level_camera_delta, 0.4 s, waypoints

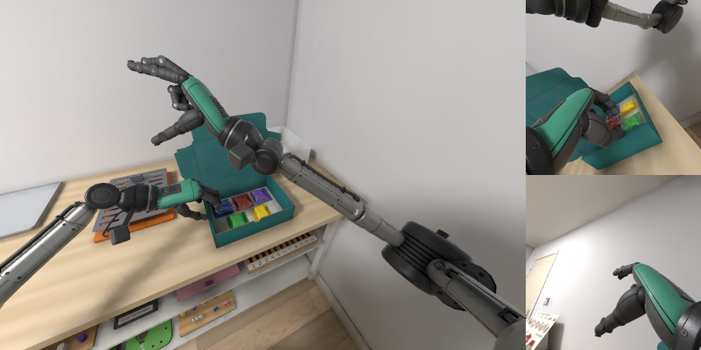R -193 92 311, -99 14 6, -11 -92 37, 96, tips 15 -12 123, 23 106 124, 6 106 125, -10 40 66, -21 39 60. L -140 375 318, 41 88 21, -79 47 -40, 26, tips 15 -26 125, 24 -67 125, 6 -68 126, -10 -40 66, -21 -39 60. Base. Head -6 30. Camera 479, 1 61 79, 100 -1 0

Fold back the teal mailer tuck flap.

R479577547495515433500t500500500i500500500r500500499l500500500 L500499500500500500499t500500499i500500500m500500500r500500500l500500500 B500500500 E500500
